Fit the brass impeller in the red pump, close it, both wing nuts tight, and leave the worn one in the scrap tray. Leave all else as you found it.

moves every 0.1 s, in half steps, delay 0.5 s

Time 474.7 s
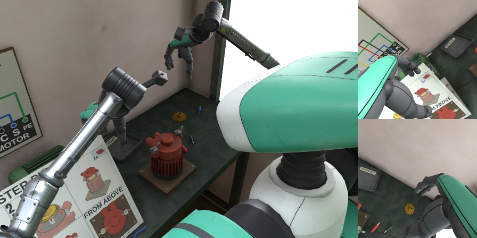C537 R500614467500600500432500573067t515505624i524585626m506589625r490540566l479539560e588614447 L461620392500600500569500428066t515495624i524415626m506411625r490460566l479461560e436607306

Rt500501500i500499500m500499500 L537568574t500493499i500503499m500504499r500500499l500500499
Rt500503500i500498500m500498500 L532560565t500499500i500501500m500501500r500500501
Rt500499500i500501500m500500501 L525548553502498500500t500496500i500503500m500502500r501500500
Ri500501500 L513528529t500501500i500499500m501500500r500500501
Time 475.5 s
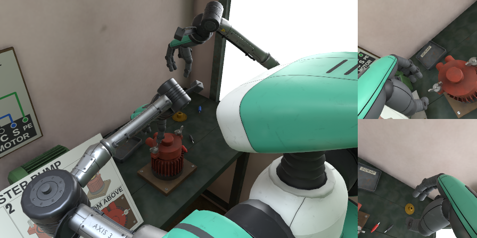C537 R500614467500600500432500573042t515518624i524575625m506576625r490540566l479539560e588614447 L481644420500600499569500428039t515480624i524426625m506426625r490460566l479461559e446610335

hold
L481510514
L461520529e498502498
L453526534
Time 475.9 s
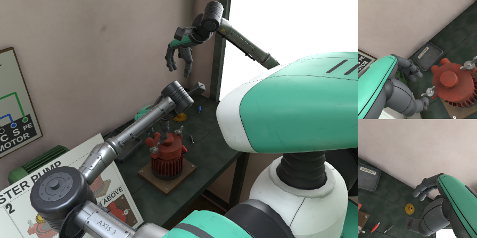C537 R500614467500600500432500573044t515517624i524576625m506577626r490540566l479539560e588614447 L482646423500600500570500429040t515481624i524426625m506426625r490460566l479461559e448612338

L457522532
L474526520
L491528507
L500528500
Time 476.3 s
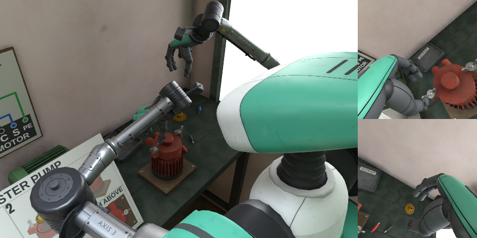C537 R501614467499600500432500573044t515517624i524576625m506577626r490540566l479539560e588614447 L480648425500600500570500429040t515481624i524426625m506426625r490460566l479461559e448612338

L501524494
L501514472
L504502452
L520498458
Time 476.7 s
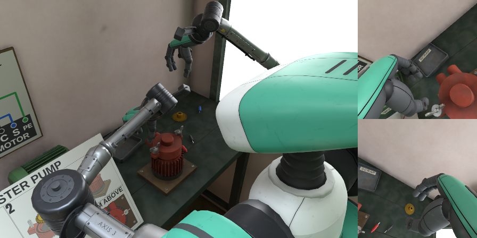C537 R500614467500600500432500573044t515517624i524576625m506577626r490540566l479539560e588614447 L473653430500600500570500428040t515481624i524426625m506425625r490460566l479461559e448613338

L536500479t498504501e502496502
L542502504t499505501e512494521
L536502519
L524504528t501504501
